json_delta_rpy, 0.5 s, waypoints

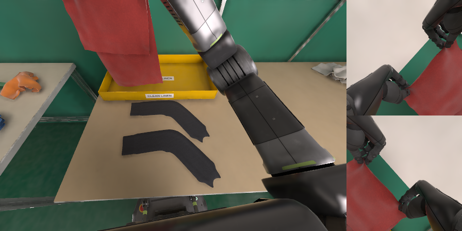R 623 37 388, 57 -5 -82, 81 19 55, 0, tips 16 38 125, 22 51 126, 5 52 126, -13 47 121, -27 49 109. L 639 214 387, 57 -5 -82, -77 33 -55, 0, tips 16 -37 124, 21 -51 126, 5 -50 125, -13 -47 122, -28 -49 109. Base. Head -8 48. Camera 144 -8 463, 54 -9 -83, -14 -99 2

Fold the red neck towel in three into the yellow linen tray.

{"right": {"position": {"x": 0.4, "y": -0.4, "z": -0.4}, "rotation": {"roll": 0.1, "pitch": 0.1, "yaw": 0.0}, "thumb": {"thumb_x": 3.4, "thumb_y": 34.7, "thumb_z": -17.3}, "index": {"index_x": -3.5, "index_y": -21.1, "index_z": -10.1}, "middle": {"middle_x": -0.1, "middle_y": -11.8, "middle_z": -6.5}, "ring": {"ring_x": 0.1, "ring_y": 0.3, "ring_z": 0.7}, "little": {"little_x": -0.4, "little_y": 0.4, "little_z": 0.5}}, "left": {"position": {"x": 0.0, "y": -0.4, "z": 0.1}, "thumb": {"thumb_x": 3.5, "thumb_y": -32.8, "thumb_z": -16.3}, "index": {"index_x": -1.7, "index_y": 19.3, "index_z": -9.3}, "middle": {"middle_x": -0.3, "middle_y": 8.7, "middle_z": -5.0}, "ring": {"ring_x": -0.1, "ring_y": -0.6, "ring_z": 0.1}, "little": {"little_x": 0.3, "little_y": -0.2, "little_z": 0.0}}}
